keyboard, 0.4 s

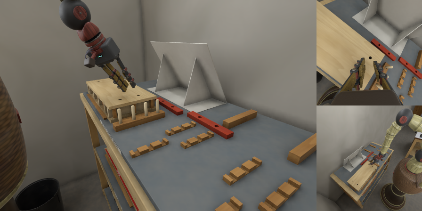R -126 176 652, 40 85 35, 90 -28 -34, 28. Base. Camera 321, -1 38 92, 100 3 0

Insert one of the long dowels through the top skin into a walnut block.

> d35 f2 s15 k3 e12 j11
